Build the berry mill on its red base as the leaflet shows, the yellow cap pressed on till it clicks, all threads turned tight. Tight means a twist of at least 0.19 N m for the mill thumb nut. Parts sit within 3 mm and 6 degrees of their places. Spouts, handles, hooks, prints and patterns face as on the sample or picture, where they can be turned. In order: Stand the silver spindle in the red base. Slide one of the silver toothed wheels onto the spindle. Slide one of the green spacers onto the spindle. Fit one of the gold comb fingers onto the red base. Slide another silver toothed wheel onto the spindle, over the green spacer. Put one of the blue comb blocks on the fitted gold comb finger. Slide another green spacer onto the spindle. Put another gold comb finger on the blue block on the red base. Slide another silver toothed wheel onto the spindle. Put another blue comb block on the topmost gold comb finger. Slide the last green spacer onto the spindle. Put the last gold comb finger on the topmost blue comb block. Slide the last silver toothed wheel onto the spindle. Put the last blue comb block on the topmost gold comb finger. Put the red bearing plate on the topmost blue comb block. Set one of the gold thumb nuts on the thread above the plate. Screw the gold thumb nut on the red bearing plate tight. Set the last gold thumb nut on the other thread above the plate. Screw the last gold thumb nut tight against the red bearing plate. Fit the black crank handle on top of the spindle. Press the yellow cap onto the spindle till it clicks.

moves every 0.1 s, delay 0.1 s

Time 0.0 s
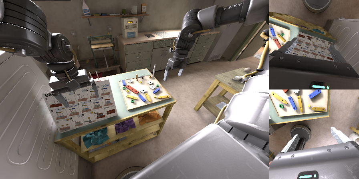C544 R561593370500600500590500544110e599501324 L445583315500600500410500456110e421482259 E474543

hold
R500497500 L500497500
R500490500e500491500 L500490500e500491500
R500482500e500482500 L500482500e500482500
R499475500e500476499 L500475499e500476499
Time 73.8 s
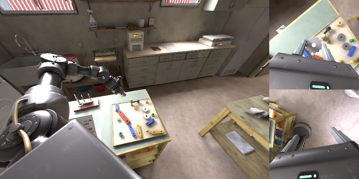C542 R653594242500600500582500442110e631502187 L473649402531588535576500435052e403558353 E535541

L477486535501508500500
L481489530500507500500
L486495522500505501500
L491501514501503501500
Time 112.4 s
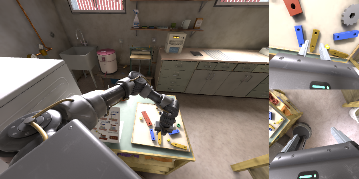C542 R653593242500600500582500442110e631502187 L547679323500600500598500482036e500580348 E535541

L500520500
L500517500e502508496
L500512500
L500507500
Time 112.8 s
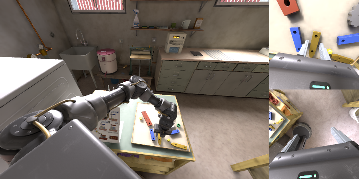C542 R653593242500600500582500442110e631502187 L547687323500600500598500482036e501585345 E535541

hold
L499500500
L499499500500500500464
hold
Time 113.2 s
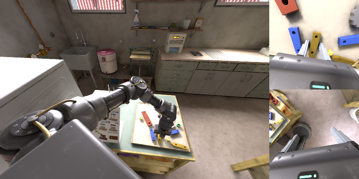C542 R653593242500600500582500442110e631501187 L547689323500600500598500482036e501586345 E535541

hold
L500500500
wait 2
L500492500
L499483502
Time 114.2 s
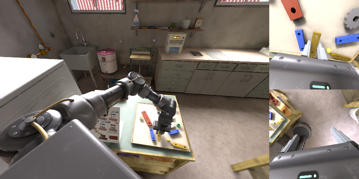C542 R653593242500600500582500442110e630501187 L546682326500600500598500481023e498581349 E535541

L471481541500509499500
L469483541500509499500
L467483539500509500500e462478517
L465484539499510500500e464479514
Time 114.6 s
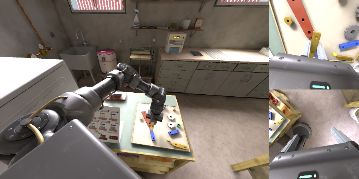C542 R653593242500600500582500442110e631501187 L534673344501600500595499468023e483572358 E535541

L464484537500511500500
L463485537500511499500
L461486534500511499500
L460485534500511500500
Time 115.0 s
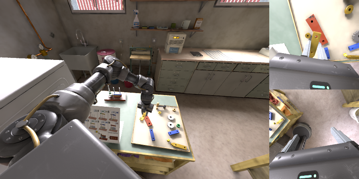C542 R653595242500600500582500442110e631502187 L519668360501600499589499454023e467565363 E535541

L459486532500511500500
L458486531500511500500
L457486529500511500500
L456487528499511500500e465486498
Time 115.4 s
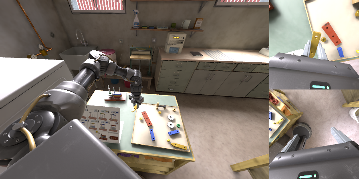C542 R653594242500600500582500442110e631502187 L502662374502600499580498440023e450559365 E535541

L454488527499511500500e466487496
L453488526500511500500e462492495
L453488523500511499500e462499493
L452488522500510500500e465497492
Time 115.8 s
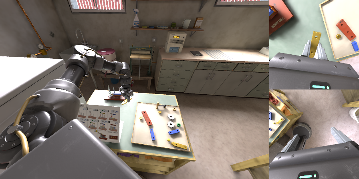C542 R653593242500600500582500442110e630501187 L483655385502600498569497428023e434553364 E535542

L451490519500510500500e467501491
L451490518500510500500e467501490
L451491516500509500500e471500490
L451494514499508500500e476498491
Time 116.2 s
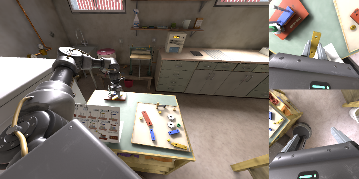C542 R653593242500600500582500442110e630501187 L462651394503600497558496418023e419553360 E535541

L457494511500507500500
L463498507500506500500
L475501504500504500500e486507494
L484503502
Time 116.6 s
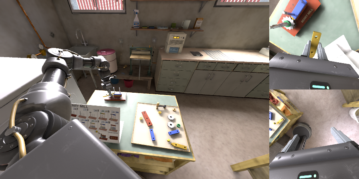C542 R653594242500600500582500442110e631502187 L444650399503600496549495413023e410554356 E535541

L492502501500501501500
hold
L500499500
hold
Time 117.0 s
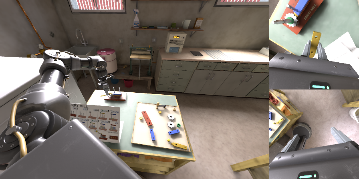C542 R653593242500600500582500442110e631501187 L439650400502600496547495412023e408555355 E535541

B500500499
B500500489
B500500472
R501500498 L502499499 B500500453
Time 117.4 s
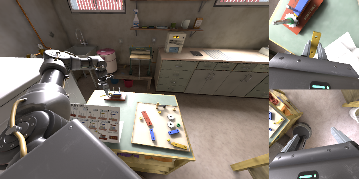C542 R653593242500600500582500442110e631501187 L439650400502600496547496412023e408555355 E535541

L504498499 B500500443
L504497499 B500500441
B500500451
B500500468
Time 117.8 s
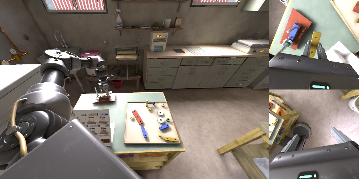C542 R653593242500600500582500442110e630501187 L440650400502600496547496412023e408555356 E535541

L496501500 B500500487
R496498503 L495501500
R498499502
hold
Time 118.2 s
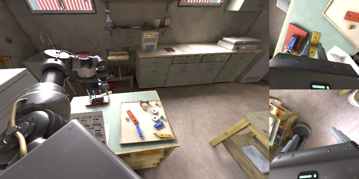C542 R653593242500600500582500442110e630501187 L439650400502600496547496412023e408555356 E535541

hold
hold
hold
hold
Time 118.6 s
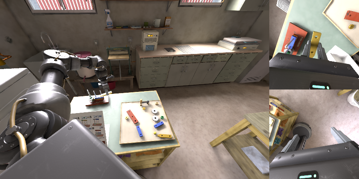C542 R653593242500600500582500442110e630501187 L439650400502600496547496412023e407555356 E535541

L498499501
L493494504500502500500
L485490507500505500500
L472490514500508500500
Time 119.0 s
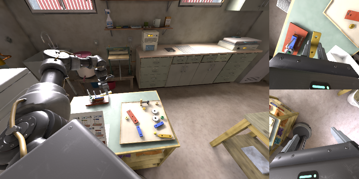C542 R653593242500600500582500442110e631501187 L438650400502600496546496411023e408555355 E535541

L460494520499512500500
L454498525499514499500
L455503525499514500500
L462506521500511500500
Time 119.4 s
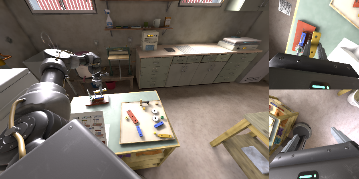C542 R653593242500600500582500442110e631501187 L423647408503600495531494405023e409554356 E535541

L472508515500508500500
L483510508500505501500
L493510504
L498507501
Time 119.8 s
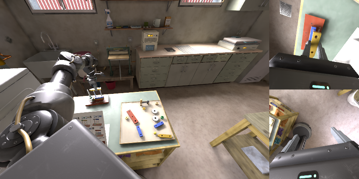C542 R653593242500600500582500442110e631501187 L411651415502600493519493402023e418560360 E535541

hold
hold
hold
L500498499500501500500
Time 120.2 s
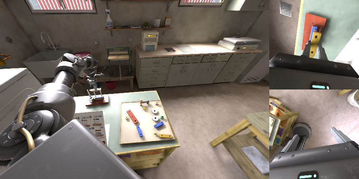C542 R653593242500600500582500442110e631501187 L410653415501600494519494402023e419562360 E535541

hold
L500499500
L500500500
L501502500501500499500
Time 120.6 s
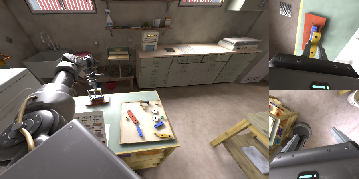C542 R653593242500600500582500442110e631501187 L410653415502600494518494402023e419562360 E535541

L501504500
L500505500
L499505500
L500505500
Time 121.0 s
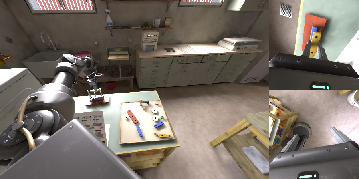C542 R653593242500600500582500442110e631501187 L410654415502600495518494402023e418563360 E535541

L500505500
L500504500
L500503500
hold
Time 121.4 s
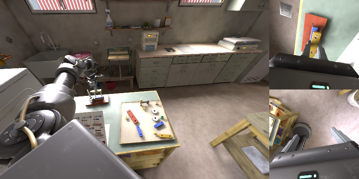C542 R653593242500600500582500442110e631501187 L410657415502600494518494402023e419564360 E535541

L500501500
hold
L500501500
hold
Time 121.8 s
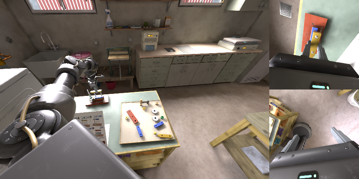C542 R653593242500600500582500442110e631501187 L410657415502600495518494402023e419565360 E535541

L500501500
L500501500
hold
hold
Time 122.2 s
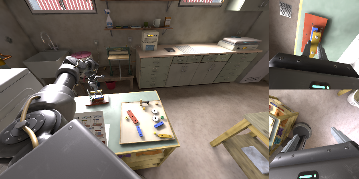C542 R653593242500600500582500442110e631501187 L410658415502600495518494402023e419566360 E535541

L499506499503500501500
L500512499506500502500
L500518499505500501500
L500523500
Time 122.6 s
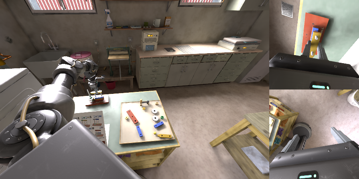C542 R653593242500600500582500442110e630501187 L410661415501600499518499402023e414565358 E535541

L500525500
L501523500
L501517500
L500512500500500500510
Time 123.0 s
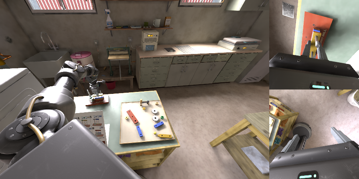C542 R653593242500600500582500442110e631501187 L410671415501600500518500402023e416572358 E535541

L500505500500500500507
hold
hold
hold
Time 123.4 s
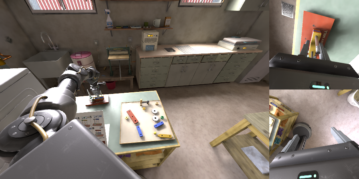C542 R653593242500600500582500442110e631501187 L410674415501600500518500402030e419575359 E535541

hold
hold
L500489499
L500476499
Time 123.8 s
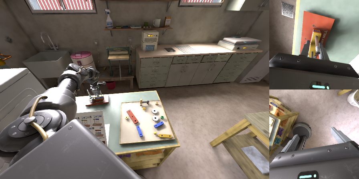C542 R653593242500600500582500442110e631501187 L410674415501600500518500402030e418575359 E535541

L501461499500499499500
L503452499500496499500
L511451496500493498500e481472493
L522456493500490498500
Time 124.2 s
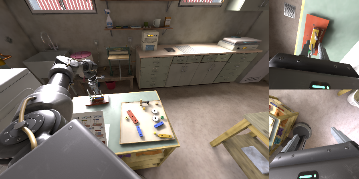C542 R653593242500600500582500442110e631501187 L412657415502600501521500402030e412564357 E535541

L535464490500488497500
L545473488501487497500
L551483486501486497500
L555490485501485497538
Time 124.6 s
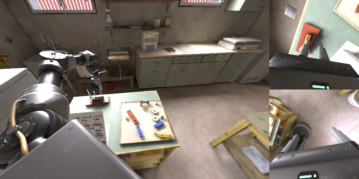C542 R653593242500600500582500442110e631501187 L427643411506600503538501408030e405556354 E535541

L556497485501485496500
L557501485502484496500
L556505485502483496500
L555507485502483496500
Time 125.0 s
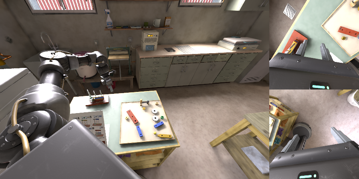C542 R653593242500600500582500442110e631501187 L451642404509599508558501419053e406556355 E535541

Re500500499 L555509486503483496500e522503510
L555510486503483497500
L555511486503483497500
L554513485503483497500
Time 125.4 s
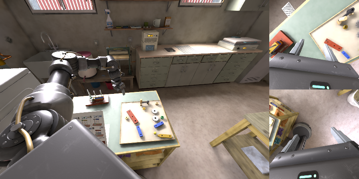C542 R653593242500600500582500442110e631501187 L474646398511598514576501435068e415558359 E535541

L553515486503483497500
L552516486504483498500
L552516486504483498500
L552516486504483498500e554511506
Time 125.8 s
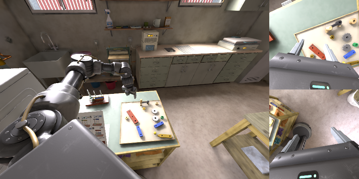C542 R653593242500600500582500442110e631501187 L496652392510597522590501456068e432563363 E535541

L552518486504483498500
L550519487504484499500
L550520486504485499500
L550521486504485499500
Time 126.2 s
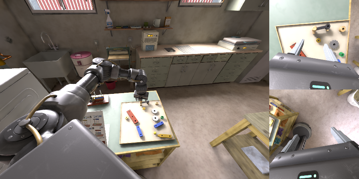C542 R653593242500600500582500442110e630501187 L518660386506596529598501479068e455568365 E535541

L550522486504486499500
L547522487503487500500
L541521488503489500500
L533518491503491500500
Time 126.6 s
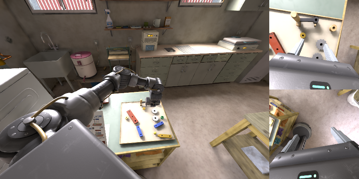C542 R653593242500600500582500442110e631501187 L536669381500594534600501497068e481577358 E535541

L523516493502494500500
L514513496501496499500
L506507499
hold
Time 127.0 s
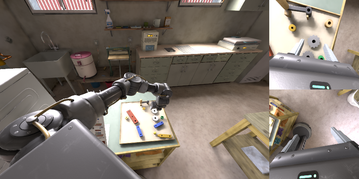C542 R653593242500600500582500442110e630501187 L547676378497593536600500507068e495583350 E535541

hold
hold
L500508500
L500516500
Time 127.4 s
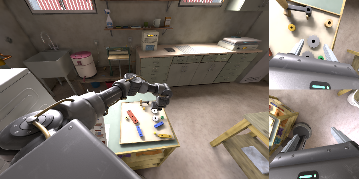C542 R653593242500600500582500442110e631501187 L547676378497593536600500508068e495584350 E535541

L499521500
L500520500
L500518500
L500512500
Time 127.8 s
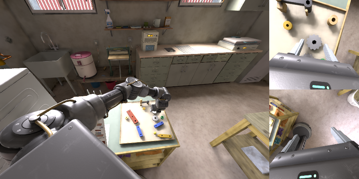C542 R653593242500600500582500442110e630501187 L547685378497593536600500508068e497589347 E535541

L499507500
L500502500
hold
L500499500500500500460
L500499500500500500460
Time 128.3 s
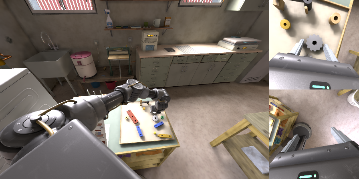C542 R653593242500600500582500442110e630501187 L547687378497593536600500508068e497591346 E535541

L500500500500500500460
L500500500500500500460
L500500500500500500490
L500500500500500500490
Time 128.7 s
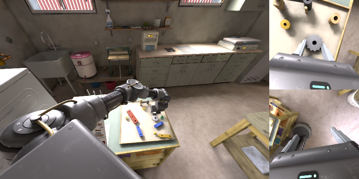C542 R653593242500600500582500442110e630501187 L547687378497593536600500508052e497591346 E535541

L500500500500500500490
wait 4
L500492500
L498483500
L489478503500498500500
L477479505500496500500e480483517
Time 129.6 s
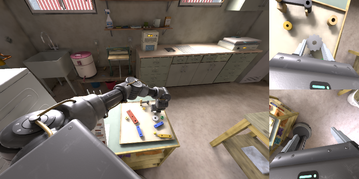C542 R653593242500600500582500442110e630501187 L546683378497593536600500508052e496589347 E535541

L464478508500493500500
L453479510499491501500
L449481511499490500500
L448482511500490500500e461480518
